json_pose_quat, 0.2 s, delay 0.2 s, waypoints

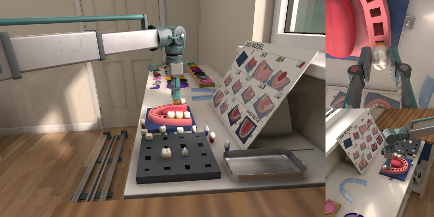R 594 -620 77, -1 1 -100, 98 17 -1, 23. Base. Camera -227 -573 338, 93 1 -36, -1 -100 -6
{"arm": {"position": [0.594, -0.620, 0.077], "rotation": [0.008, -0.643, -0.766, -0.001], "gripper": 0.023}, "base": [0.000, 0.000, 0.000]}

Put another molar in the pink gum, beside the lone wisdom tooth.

{"arm": {"position": [0.594, -0.620, 0.069], "gripper": 0.000}}
